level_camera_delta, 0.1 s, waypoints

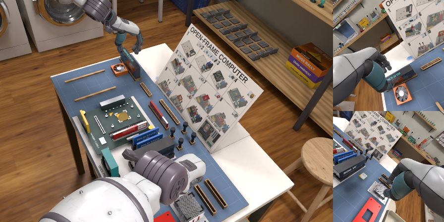R 100 743 385, 0 100 0, 73 0 68, 10, tips 21 36 154, 24 79 155, 9 54 93. L -97 817 1059, 0 100 1, -86 1 -51, 39, tips 21 -29 153, 33 -88 155, 9 -88 154. Camera 926, 6 75 66, 100 -8 0

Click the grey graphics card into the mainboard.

R500500501500500500499t500500500i500499500m500500499 L499521500t500500500i500499500
